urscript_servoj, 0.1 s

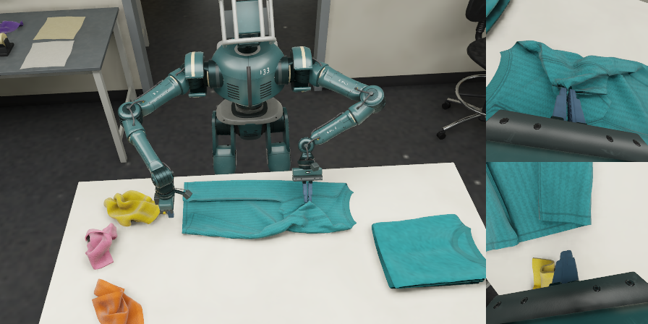R joints 84 50 -99 81 -91 77 -59, 521 -323 857, -1 0 -100, 100 0 -1, 0. L joints 92 51 -123 123 27 -60 98, 478 204 857, 64 -1 -76, 0 -100 1, 5. Torso joints 384. Base. Camera 1667 -27 2281, -70 -1 -71, 3 100 -4
servoj([1.4734, 0.8795, -1.7251, 1.4082, -1.5908, 1.3404, -1.0347]) # right
rq_move(255) # right
servoj([1.6080, 0.8820, -2.1464, 2.1399, 0.4780, -1.0556, 1.7158]) # left
rq_move(244) # left
set_torso([0.384])
set_base([0.000, 0.000, 0.0000])

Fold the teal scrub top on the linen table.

servoj([1.6201, 0.8916, -2.1456, 2.1558, 0.5275, -1.0623, 1.6984]) # left
rq_move(255) # left
